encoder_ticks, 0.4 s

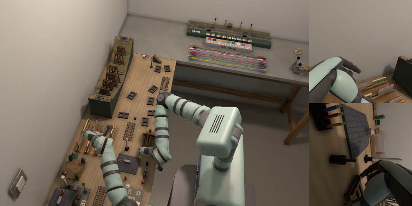R joints 65 49 -101 130 76 -144 147, 346 -238 16, 0 -60 -80, 100 0 0, 40, tips 13 3 105, 12 76 105, 5 36 62. L joints 76 11 -51 65 57 -57 98, 601 -169 211, 1 -70 -71, -100 -1 0, 50, tips 13 4 104, 13 -82 106, 5 -36 62. Torso joints 296. Base. Camera 243 567 1394, 7 -64 -76, -98 -18 7
2785,2607,898,3528,2917,410,3726,40,13,3,105,12,76,105,5,36,62,2915,2170,1464,2791,2699,1399,3168,50,13,4,104,13,-82,106,5,-36,62,296,0,0,2048

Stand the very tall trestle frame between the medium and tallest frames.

2779,2604,896,3519,2899,423,3716,32,13,8,105,12,69,105,5,36,62,2915,2170,1464,2791,2699,1399,3168,50,13,4,104,13,-82,105,6,-36,62,296,0,0,2048
